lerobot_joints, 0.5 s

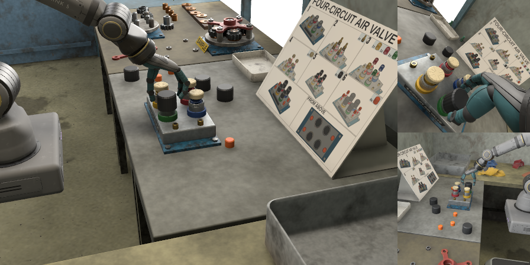R joints 9 -8 -2 128 16 25 -24, 440 -36 101, -1 -1 -100, 100 3 -1, 54, tips 13 6 105, 20 72 105, 5 73 105. Torso joints 510. Base. Camera 253 -1029 562, 22 84 -49, 96 -27 -2
{"j1.pos": 8.6, "j2.pos": -8.1, "j3.pos": -1.7, "j4.pos": 128.4, "j5.pos": 15.8, "j6.pos": 25.0, "j7.pos": -24.4, "grip.pos": 67, "thumb_x.pos": 12.6, "thumb_y.pos": 5.9, "thumb_z.pos": 104.8, "index_x.pos": 20.0, "index_y.pos": 72.5, "index_z.pos": 105.4, "middle_x.pos": 5.3, "middle_y.pos": 72.7, "middle_z.pos": 105.2, "t1.pos": 509.5, "forward.pos": 0.0, "left.pos": 0.0, "turn_left.pos": 0.0}

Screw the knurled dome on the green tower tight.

{"j1.pos": 6.2, "j2.pos": 9.8, "j3.pos": -16.4, "j4.pos": 108.8, "j5.pos": 44.6, "j6.pos": 64.9, "j7.pos": -105.0, "grip.pos": 67, "thumb_x.pos": 12.7, "thumb_y.pos": 5.9, "thumb_z.pos": 104.8, "index_x.pos": 20.0, "index_y.pos": 72.5, "index_z.pos": 105.4, "middle_x.pos": 5.2, "middle_y.pos": 72.6, "middle_z.pos": 105.3, "t1.pos": 509.5, "forward.pos": 0.0, "left.pos": 0.0, "turn_left.pos": 0.0}
